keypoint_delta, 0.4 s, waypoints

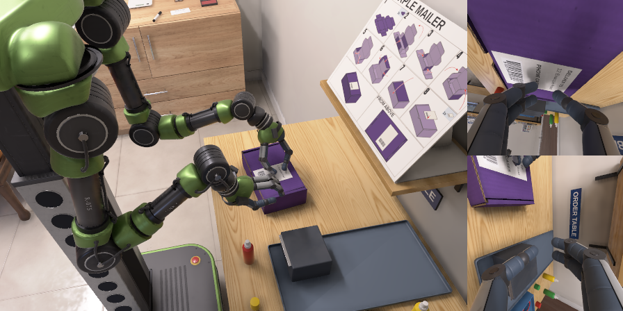R 55 759 639, 83 50 24, 48 -87 14, 20, tips 0 -19 145, 12 18 146, -12 18 146. L 83 844 828, 16 80 -58, 94 5 34, 23, tips 0 20 146, 12 -20 147, -12 -19 147. Base. Camera 945, -5 68 73, 100 8 0

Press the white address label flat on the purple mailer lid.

R502501500501496501497504500t500500500i500500500m500500500 L501512500503501501495500498t500500500i500500500m500500500 B500500500
